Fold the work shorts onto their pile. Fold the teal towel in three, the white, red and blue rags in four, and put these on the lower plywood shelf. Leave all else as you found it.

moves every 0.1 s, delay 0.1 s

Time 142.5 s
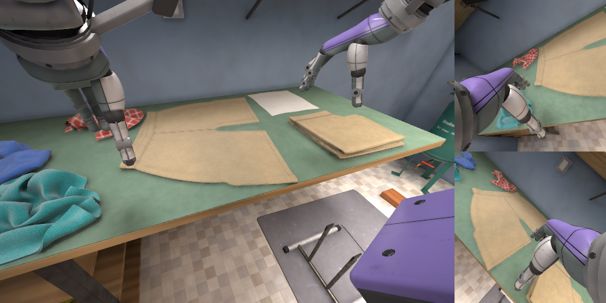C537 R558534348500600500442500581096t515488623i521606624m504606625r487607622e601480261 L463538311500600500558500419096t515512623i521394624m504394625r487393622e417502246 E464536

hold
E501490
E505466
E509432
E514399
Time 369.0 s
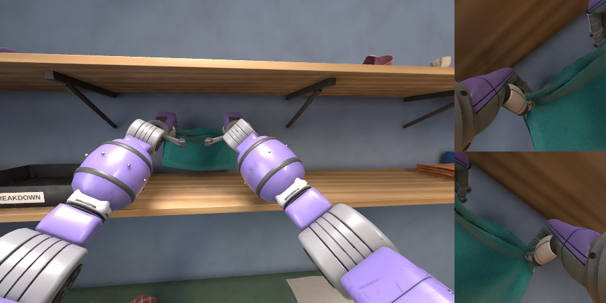C508 R506508421494547588497412547000t514543623i518558626m502556626r488549621e545544312 L457507419495547588498588453002t515457622i520439626m503440626r487446622e442547304 E495508

hold
hold
hold
hold
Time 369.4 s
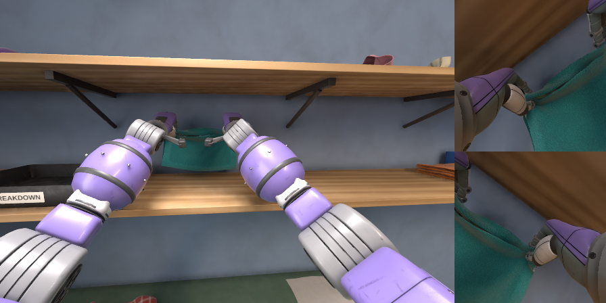C508 R506508421494547588497412547000t514543623i518558626m502556626r488549621e545544312 L457507419495547588498588453002t515457622i520439626m503440626r487446622e441547304 E495508

R501503498 L500503498
R501507496 L500507496
R501509496499500500500 L500509495499500501500
R501508495 L500508494
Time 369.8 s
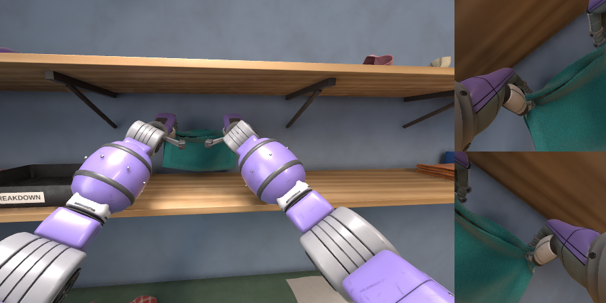C508 R506509420494547588497412547000t514543623i518558626m502556626r488549621e546546312 L457509418495547588498588453002t515457622i520439626m503440626r487446622e441549304 E495508

R501507494499500500500 L500508494499500500500
R501508494 L500508494
R501508493499500500500 L501508493499500500500
R501508493 L501507493498500500500
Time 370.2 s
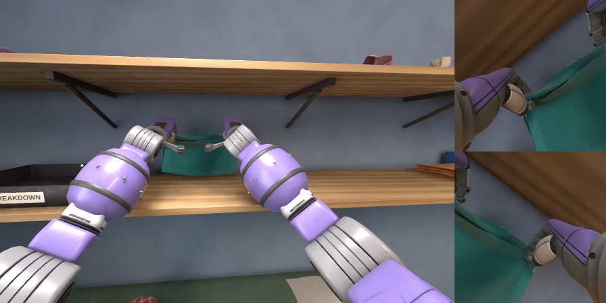C508 R506512418494549587497413548000t514543623i518558626m502556626r488549621e549550312 L457513415494548587498587451002t515457622i520439626m503440626r487446622e439554304 E495508

R501507492498500499500 L500507492
R500506491 L500506491499500500500
R501506490498500500500 L501506490498500500500
R501506490498500500500 L501506490498500500500
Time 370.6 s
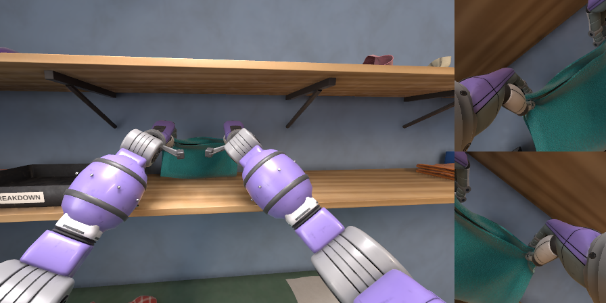C508 R507515414495550586496414550000t514543623i518558626m502556626r488549621e551554312 L457516412494550586498586450002t515457622i520439626m503440626r487446622e437558303 E495508

R501505489498500500500e509505500 L501505489498500500500
R501506487498500500500 L501506487497500500500
R502506487498501500500 L501505487
R501505487497500500500 L501505487498500500500
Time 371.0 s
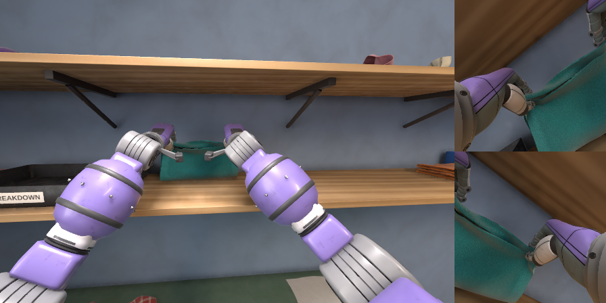C508 R507518409495553585497415553000t514543623i518558626m502556626r488549621e555557312 L458518406494553584498584446002t515457622i520439626m503440626r487446622e434562301 E495508

R501506487497500499500 L500507487497500499500
R501507487497500499500 L500507487497500499500
R501508487497500500500 L501508487497500500500
R501507487497500500500 L501507487497500500500
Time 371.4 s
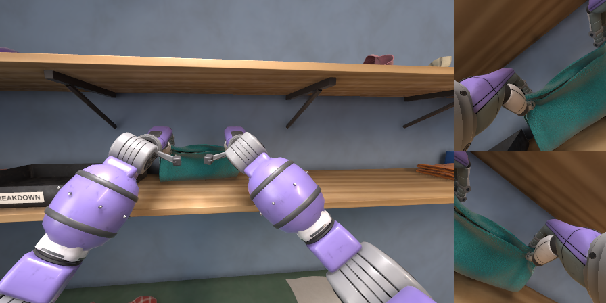C508 R507521403495556582496417556000t514543623i518558626m502555626r488549621e557560311 L458521401495556582498582443002t515457622i520439626m503440626r487446622e432565300 E495508

R501508487497500500500 L501508487496500500500
R501508487496500500500 L501508487496500500500e492504496
R502509487496500499500 L501508487497500500500
R501509487497500499500 L501509487497500500500
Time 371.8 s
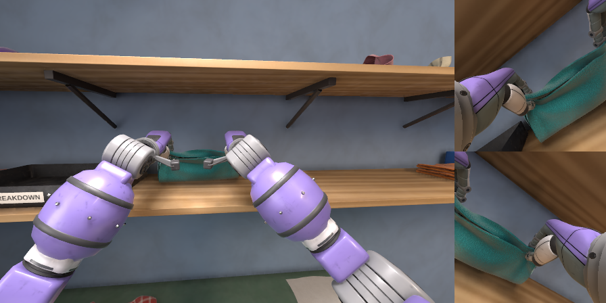C508 R508525397495560580496420560000t514543623i518558626m502555626r488549621e559563310 L458525395495561579498579439002t515457622i520439626m503440626r487446622e429568298 E495508

R501509487497500500500 L501510487496500499500
R501508487496500500500 L501508487496500499500
R501509488496500500500 L501508487497500500500
R501509488497500499500 L500508488497500500500
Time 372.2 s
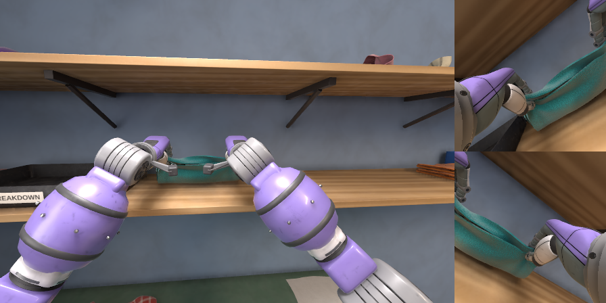C508 R508528392495564577496423564000t514543623i518558626m502555626r488549621e561565309 L459528389495564576499576435002t515457622i520440626m503440626r487446622e427571297 E495508

R501508488496500499500 L500508488496500500500
R501507488496500500500e504500499 L501508488496500500500
R501507489496500500500 L501508489495500500500
R501507489496500499500 L501507489495500500500
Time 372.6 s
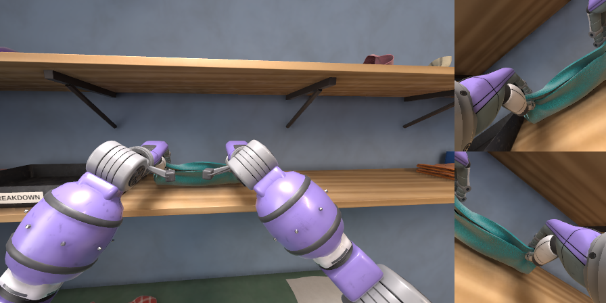C508 R508532386495568573496427568000t514543623i518558626m503555626r488549621e563567309 L459532384495568573499573432002t515457622i520440626m503440626r487446622e426573295 E495508

R501508489495500499500 L501506489496500500500
R501507490495500500500 L501507490496500499500
R501506490496500500500 L500506490496500499500
R501506490496500499500 L500506490496500500500
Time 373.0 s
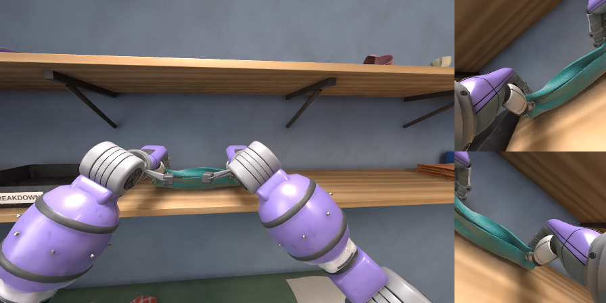C508 R509536382496572569495431572000t515543623i518558626m503555626r488549621e564568308 L460535379496572569499569427002t515457622i520440626m503440626r487446622e425574294 E495508

R501506491496500499500 L501506491497500500500
R501506492496500500500 L501506492497500500500
R501505492496500500500 L500506492496500500500
R501505492496500500500 L500505492495500500500
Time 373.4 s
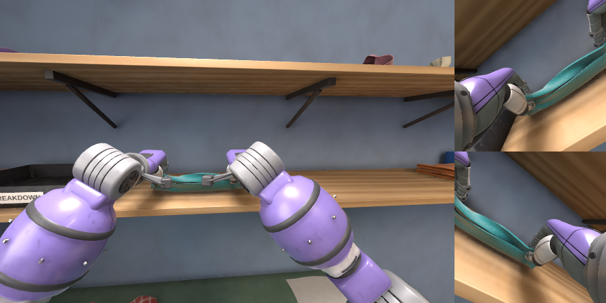C508 R509539377496577564495436576000t515543623i518558626m503555626r488549621e564569308 L460539375496576565499565424002t515457622i520440625m503440626r487446622e424575294 E495508

R501505492496500499500 L501505492496500499500
R501505492496500499500 L501504492496500499500
R500505492496500500500 L501505492496500500500
R500504493496500500500 L500504493496499500500t504475488
